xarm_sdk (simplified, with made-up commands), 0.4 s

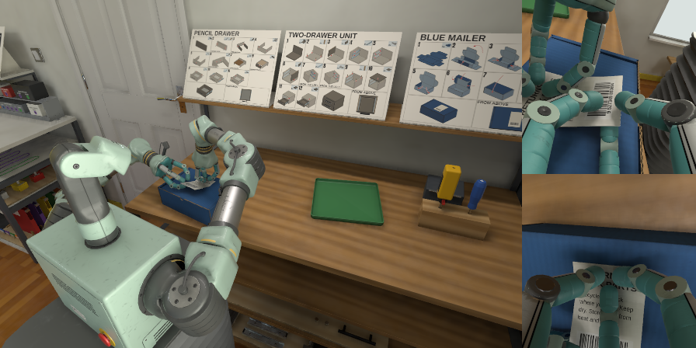R 531 208 100, 14 24 -96, -49 -83 -28, 9, tips 0 -13 147, 10 6 146, -11 6 146. L 451 243 122, 2 -95 -31, -70 -23 67, 17, tips 0 15 146, 13 -7 146, -17 -9 148. Base. Camera -180 -534 738, 70 48 -53, 54 -84 -4
right.set_servo_cartesian([531.1, 207.6, 99.6, -163.7, -0.1, -30.4])
right.set_gripper_position(56)
right.move_thumb(0.0, -13.1, 146.7)
right.move_index(10.4, 6.3, 146.1)
right.move_middle(-11.0, 6.3, 146.2)
left.set_servo_cartesian([450.6, 242.9, 121.7, 114.8, -42.4, -16.1])
left.set_gripper_position(99)
left.move_thumb(0.0, 14.9, 146.1)
left.move_index(12.8, -7.5, 146.3)
left.move_middle(-16.8, -9.3, 147.5)
base.move(0.0, 0.0, 0.0)

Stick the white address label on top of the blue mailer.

right.set_servo_cartesian([520.1, 207.9, 95.1, -164.0, 0.1, -30.4])
right.set_gripper_position(103)
right.move_thumb(0.0, -13.0, 146.1)
right.move_index(13.7, 10.9, 148.2)
right.move_middle(-14.2, 11.7, 149.1)
left.set_servo_cartesian([448.5, 315.8, 126.9, 115.3, -43.4, -16.6])
left.set_gripper_position(94)
left.move_thumb(0.0, 15.0, 146.1)
left.move_index(12.5, -7.2, 146.3)
left.move_middle(-14.5, -8.0, 147.0)
base.move(-0.1, 0.1, 0.0)
